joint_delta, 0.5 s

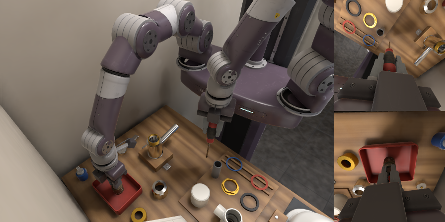R joints -1 50 23 72 0 35 1, 530 -179 64, 1 0 -100, 1 -100 0, 9. L joints -41 -2 35 119 -1 29 59, 265 12 206, 1 0 -100, 30 -96 0, 29. Torso joints 751. Base. Camera 681 169 725, -55 -44 -71, -60 80 -3

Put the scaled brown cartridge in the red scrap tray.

R499498501502500499501527 L500499500500500501500471 B500500500
